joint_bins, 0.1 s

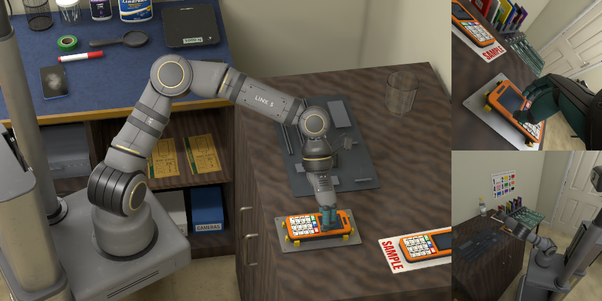R joints -31 48 -73 95 10 61 78, 429 -247 47, 0 0 -100, -41 -91 0, 34, tips 13 16 104, 18 62 105, 3 63 105. Torso joints 492. Base. Camera -300 -1044 1305, 37 61 -70, 85 -53 -1

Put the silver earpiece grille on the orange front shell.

128 127 127 127 127 129 128 119 128 128 128 128 128 128 128 128 128 128 128 128 128
